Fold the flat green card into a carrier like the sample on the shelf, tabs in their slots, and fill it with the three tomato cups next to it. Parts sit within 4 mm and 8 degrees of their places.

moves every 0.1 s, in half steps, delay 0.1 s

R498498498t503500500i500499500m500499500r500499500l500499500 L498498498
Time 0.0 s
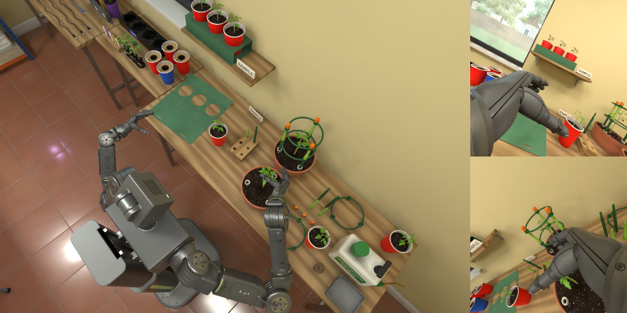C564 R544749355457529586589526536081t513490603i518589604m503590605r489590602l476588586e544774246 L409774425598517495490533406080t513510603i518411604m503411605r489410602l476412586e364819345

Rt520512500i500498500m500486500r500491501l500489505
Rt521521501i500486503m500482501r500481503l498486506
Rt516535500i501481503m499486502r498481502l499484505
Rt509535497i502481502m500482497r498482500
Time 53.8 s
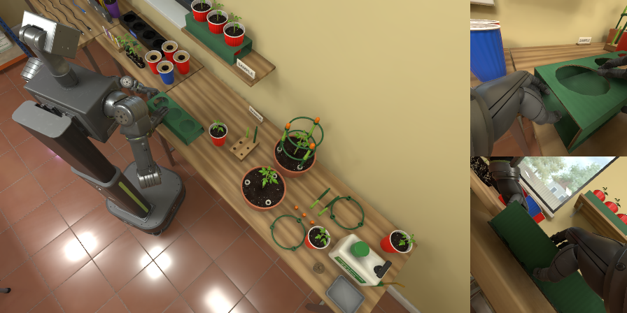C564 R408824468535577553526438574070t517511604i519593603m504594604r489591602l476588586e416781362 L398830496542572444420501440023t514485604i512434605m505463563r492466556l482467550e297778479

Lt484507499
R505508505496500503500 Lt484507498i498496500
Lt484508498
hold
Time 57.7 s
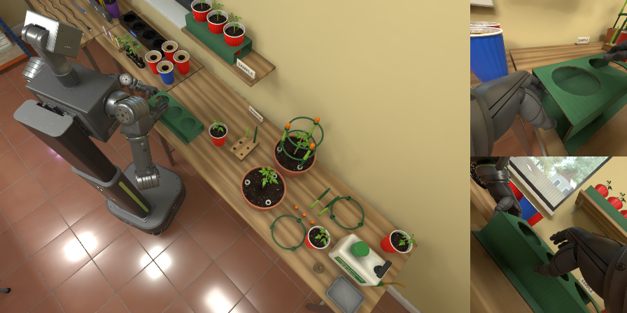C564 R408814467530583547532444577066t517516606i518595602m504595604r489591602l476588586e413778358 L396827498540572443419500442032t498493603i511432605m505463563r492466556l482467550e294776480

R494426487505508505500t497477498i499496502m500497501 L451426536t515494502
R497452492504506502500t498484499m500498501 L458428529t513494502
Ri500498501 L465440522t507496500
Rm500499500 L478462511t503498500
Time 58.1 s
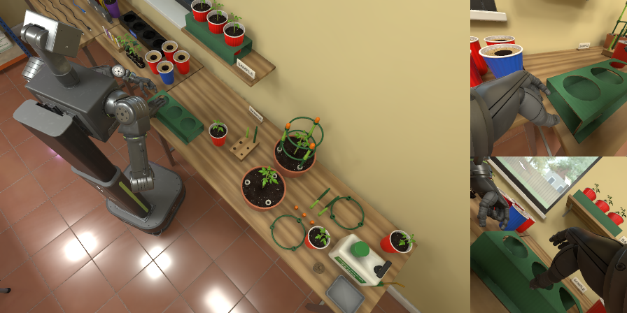C564 R407801465530582548537444574081t513492604i518591604m504591605r489590602l476588586e410776355 L388817504540572444419501442027t509489605i512434605m505463563r492466556l482467550e286771483

Rt499500500
Lt501500500
hold
hold
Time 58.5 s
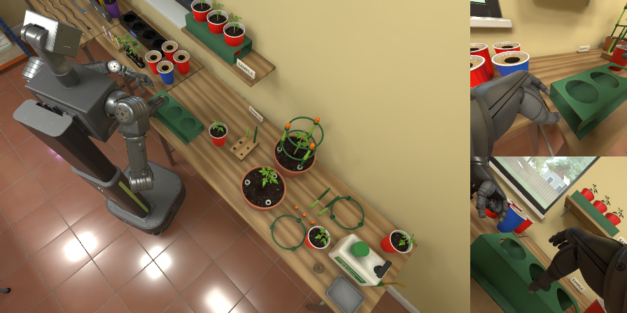C564 R407800465531582548538443573081t513491604i518589604m504590605r489590602l476588586e409776354 L386812506540572444418500442025t512487605i512434605m505463563r492466556l482467550e284768484

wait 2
R499500496i500499500
Ri500498501
hold
R499500496m500499500r500499500l500499500 L502500498
Rm500498500r500498500
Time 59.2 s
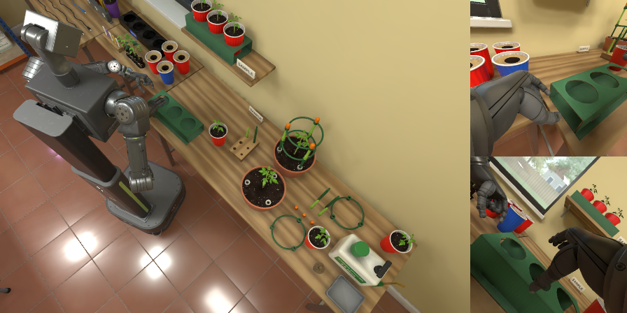C564 R407800465531582548538443573081t512491604i518588605m504590605r489590602l476588586e409776354 L386812506540572443418500442025t512487605i512434605m505463563r492466556l482467550e284768484

hold
L500500498
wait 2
Ri501501500r500494501l499501500
Rt500499500m501501500r500468496l501485504
Ri502502499r501451478l504459496
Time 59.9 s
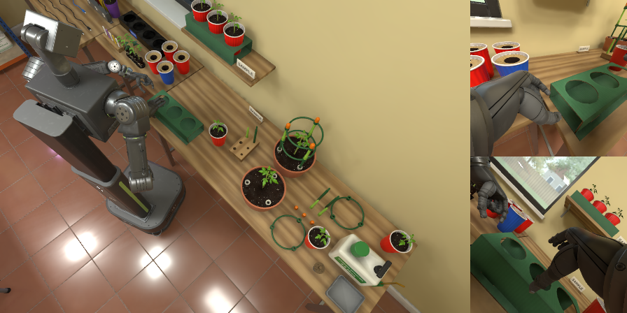C564 R407800464531582548538443573081t512491604i518587605m504588605r489587603l477584588e409776354 L386812506540572443418500442025t512487605i512434605m505463563r492466556l482467550e284769484

Rm501502500r502456458l506450474
Rt500499500m501501500r500477462l504467460
Rr501495476l501490469
Rl500501487
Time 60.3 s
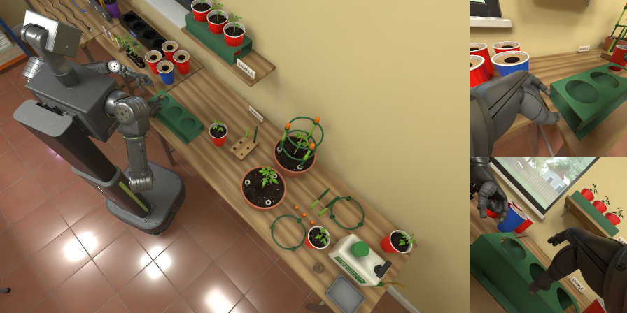C564 R407800464531582548538443573081t512490603i519586605m505590605r490534565l482532566e409776354 L386812506540572443418500442025t512487605i512434605m505463563r492466556l482467550e284769484

Rr500500496l501500498
R500502502500498502500t500506501i500496500m500494500r500500498l500500497 L487510492502500502500
R499508508500496502500t500512501i500490500m500489500 L462526485505496505500
R500514514498492504500t500512501m500488500l500500498 L434550476509494509500
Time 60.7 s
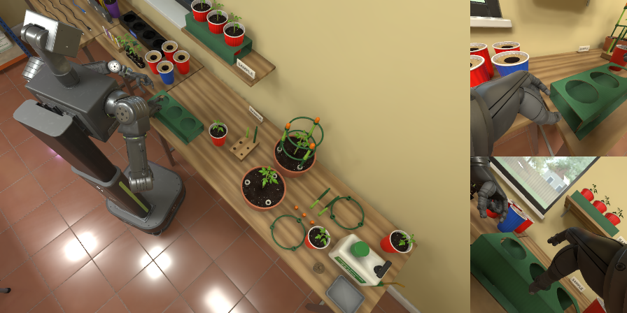C564 R407800464530582548538443573081t512491604i519584606m505588605r491533556l482533552e409776354 L386813506540572444418500442025t512487605i512434605m505463563r492466556l482467550e283769484

R502522518496490503500t500512500i501495498m500488500 L413572467512490514500
R505528523495488505500t500512500i501494499m500488500e533514524 L402588462514488516500
R509534527495486505500t500513500i500489500m500488500 L396598459516486518500
R514536532495484505500t500513500i500487500m500488500 L396602459518486520500
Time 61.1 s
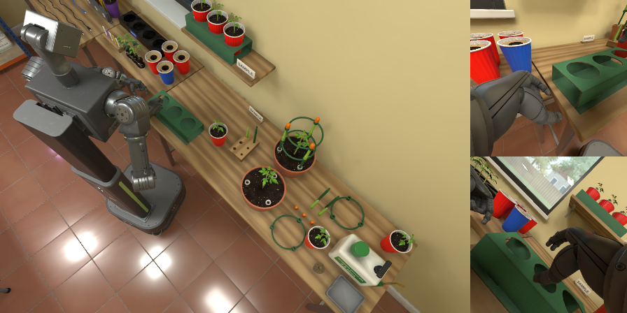C564 R407803467527584548535445576055t513506605i520574605m505572605r491534556l482533550e411778357 L374822502538577450421499438025t512487605i512434605m505463563r492466556l482467550e275767479

R522536533493484505500t500511500i500488500m500488500 L396604459517484522500
R533532530493484505500t500510500i500488500m500488500 L396602459517484522500
R541524525495486505500t500502499i500498499m500498499 L396602459517484524500
R550514516495488505500t502516495i499491498m500492497r500500498l500500498 L396602457517482526500
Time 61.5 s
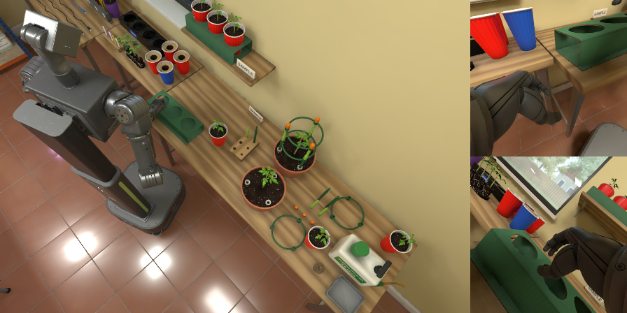C564 R409809473520586547530449580025t512520605i520559605m505557605r491534556l482533550e419780362 L357839496533585460427496432025t512487605i512434605m505463563r492466556l482467550e267765470

R555504509496490503500t500503500i500497500m500498500r500501500l501500500 L396604457517482528500
R558494501496490503500r500500501 L398604457517480528500
R557488497t500502500i500499500m500499500r500500501 L398604457516480530500
R551484494498494502500t502521492i499489497m499489496r500500498l500500498 L396604457516478532500
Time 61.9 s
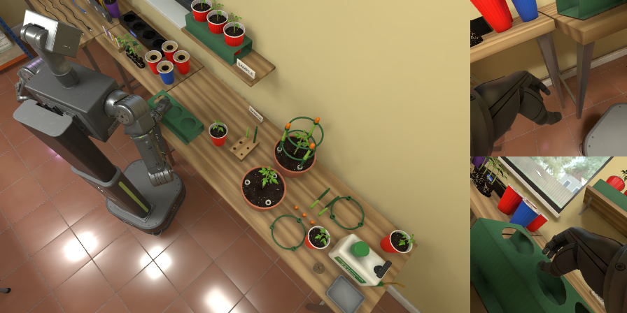C564 R417811475515587546526452583014t513527604i520553605m505553605r492534555l483533550e429779364 L341855490524592471435493425025t512487605i512434605m505463563r492466556l482467550e264768457

R545482493t500504499i500498499m500498499r500500499l499500500 L397604455516476534500
R539482493t499493502i500503501m500503501r500500501 L397602453516476536500
R533484492500498500500m501506503r500500501l500500501 L397598451513474538500
R527486491 L405586450512476536500
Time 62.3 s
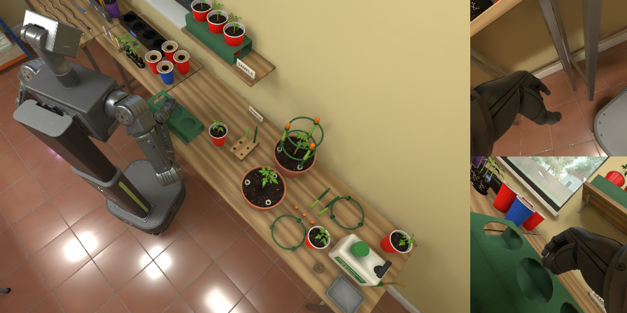C564 R425808474513588546524453585004t513533602i520550604m505550603r492534555l482533550e438776363 L325872484511598481445490417025t512487605i512434605m505463563r492466556l482467550e268773439

R523488493500498500500t500497501m500501501 L421570452508480529500
R519492494 L444548461505486523500
R510494497 L469528476
hold
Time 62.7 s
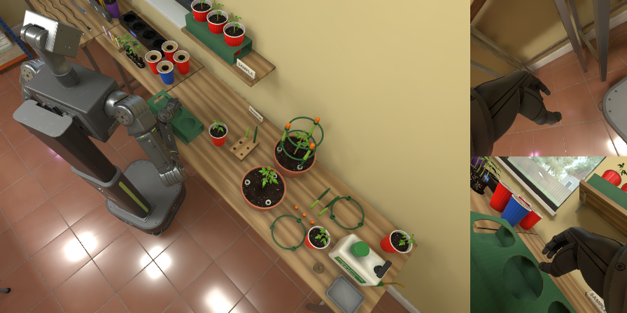C564 R429806473513588546524453585015t512526604i520553605m505553605r492534555l482533550e442773362 L311883477497599487457487411025t512487605i512434605m505463563r492466556l482467550e277778426

hold
hold
hold
hold
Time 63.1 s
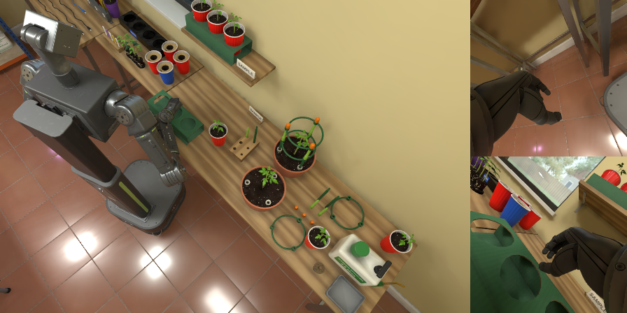C564 R429806473513588546523453585015t512526604i520553605m505553605r492534555l482533550e443773362 L309885476494599487459486410025t512487605i512434605m505463563r492466556l482467550e280778423

hold
L500498502
L501498504
hold
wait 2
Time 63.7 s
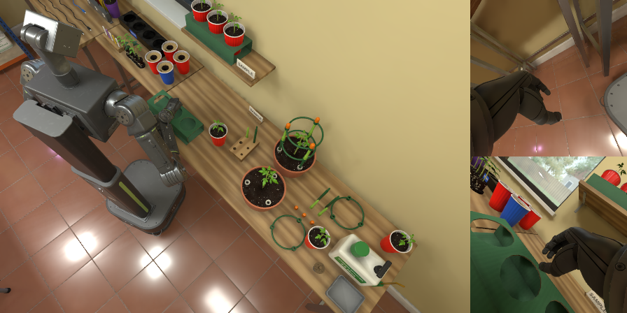C564 R429806473513588546523453585015t512526604i520553605m505553605r492534555l482533550e443773362 L310885476494599487459486410025t512487605i512434605m505463563r492466556l482467550e280779423

L500500500
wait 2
B498497497
B492488487
B483476472
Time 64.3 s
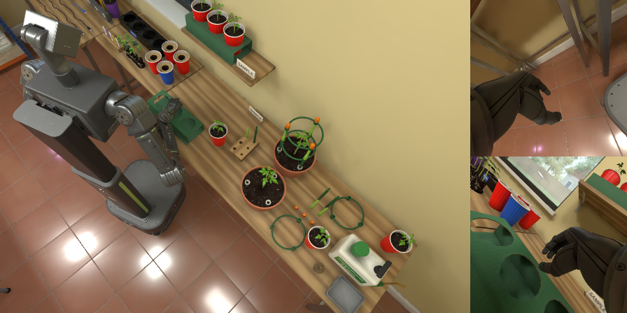C564 R430806472513588545524453585015t512526604i520553605m505553605r492534555l482533550e443773361 L310885476494599487458486410025t512487605i512434605m505463563r492466556l482467550e280779423

B474465459
B468457451
B466453447
B466455447
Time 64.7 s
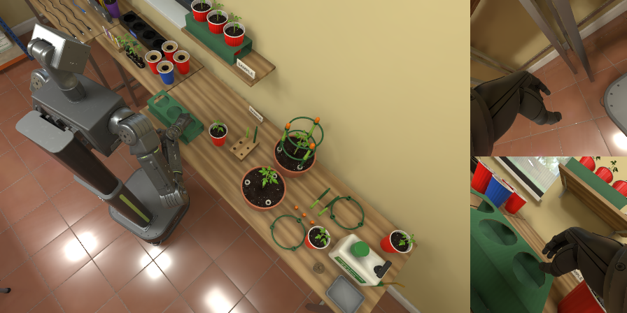C564 R447806444519588544534453581015t512526604i520553605m505553605r492534555l482533550e446772337 L329885464493599488447486416025t512487605i512434605m505463563r492466556l482467550e291778416

B470460452
B476468462
B485478475
B493491489
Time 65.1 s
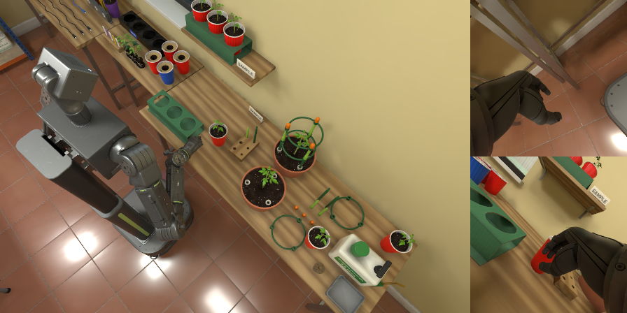C564 R461806414524588541545452576015t512526604i520553605m505553605r492534555l482533550e446773306 L347885449491599490437486424025t512487605i512434605m505463563r492466556l482467550e303779407

hold
hold
hold
hold
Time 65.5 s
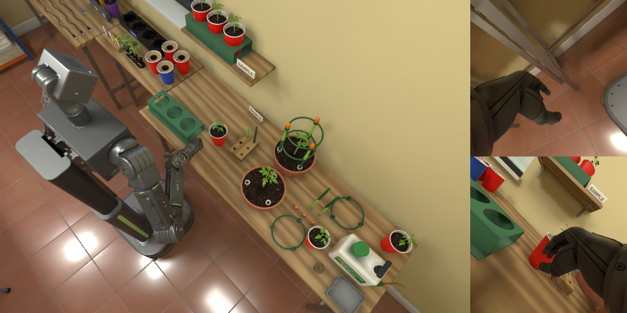C564 R461806413525588540545453576015t512526604i520553605m505553605r492534555l482533550e445773302 L347885449491599489436486424025t512487605i512434605m505463563r492466556l482467550e305779406

hold
hold
hold
hold
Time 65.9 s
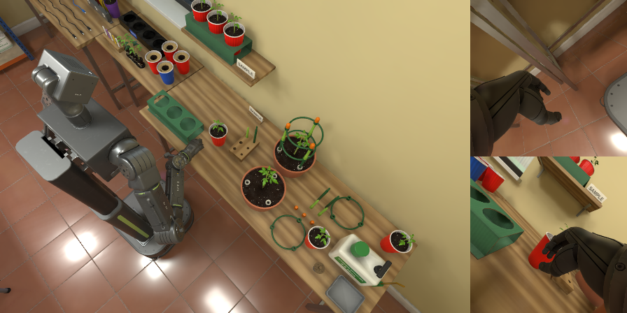C564 R462806413524588541545453575015t512526604i520553605m505553605r492534555l482533550e445773302 L348885448491599489436486424025t512487605i512434605m505463563r492466556l482467550e305779405

R521486509506496497500
R545470514513492492500
R567450516522488489500
R574440517524486487500
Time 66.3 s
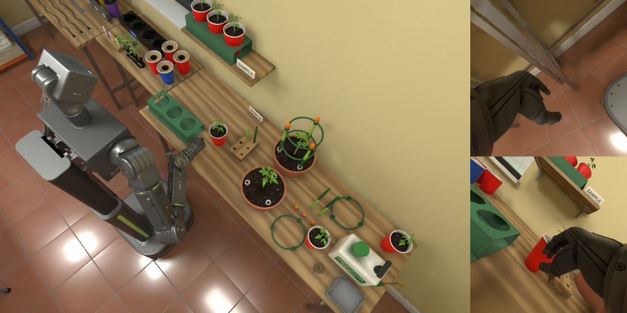C564 R465803414526586544542449575015t512526604i520553605m505553605r492534555l482533550e447772302 L347885448491599489436486424025t512487605i512434605m505463563r492466556l482467550e305779405

R570444517524488487500
R559458515519490490500
R539474509513494494500
hold
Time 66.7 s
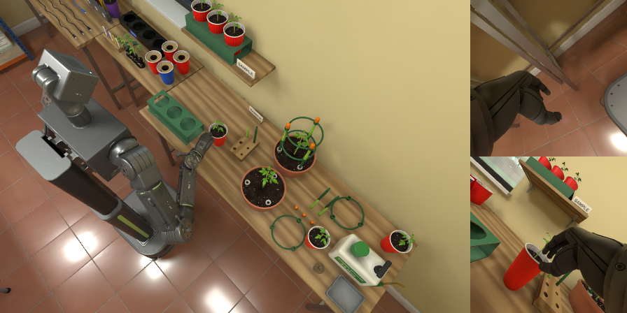C564 R476795417527578556534438570015t512526604i520553605m505553605r492534555l482533550e454768301 L348885448491599489436486424025t512487605i512434605m505463563r492466556l482467550e305779405

hold
R502498500502500498500
hold
hold
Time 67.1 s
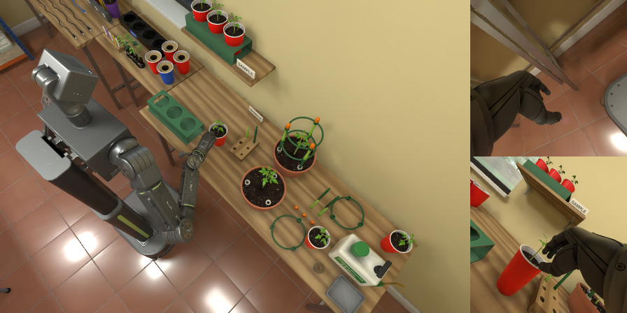C564 R478794417528577558533436569015t512526604i520553605m505553605r492534555l482533550e454768301 L348885448491599489436486424025t512487605i512434605m505463563r492466556l482467550e305779405

hold
hold
hold
R498500502
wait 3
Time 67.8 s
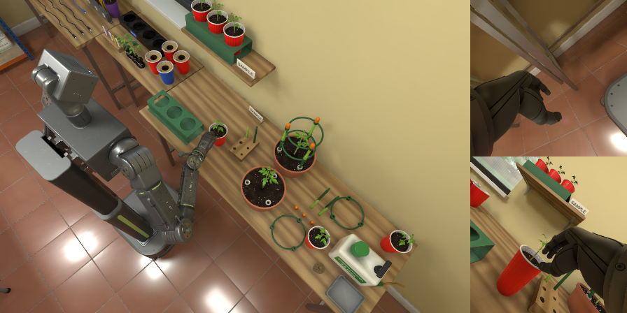C564 R478794418528577558533436569015t512526604i520553605m505553605r492534555l482533550e454768301 L348885448491599489436486424025t512487605i512434605m505463563r492466556l482467550e305779405

hold
R508520515
R515540528
R519550539
R519546541
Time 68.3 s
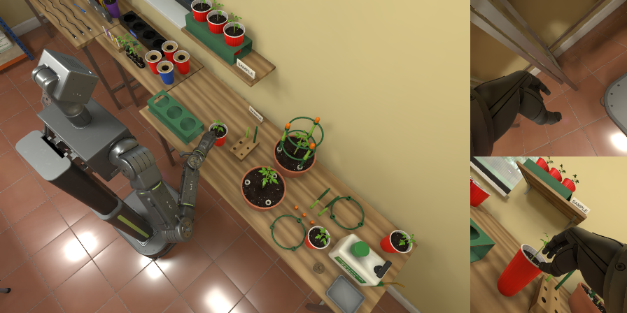C564 R478796419528577558533436569015t512526604i520553605m505553605r492534555l482533550e453770303 L347885448491599489436486424025t512487605i512434605m505463563r492466556l482467550e305779405

R514536530
R510528519
R505526509
R502528502
